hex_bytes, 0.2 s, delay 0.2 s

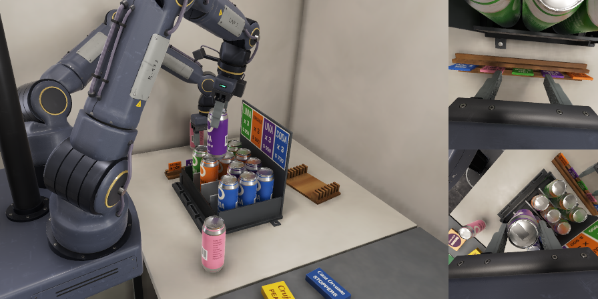R -3 355 884, -20 98 4, 22 1 97, 52. L -31 565 1134, 4 99 -10, -91 -1 -42, 73. Base. Camera 1467, 2 45 89, 100 -4 0

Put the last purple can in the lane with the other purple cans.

8037F480B8078037F893E800800800800800800553800800800
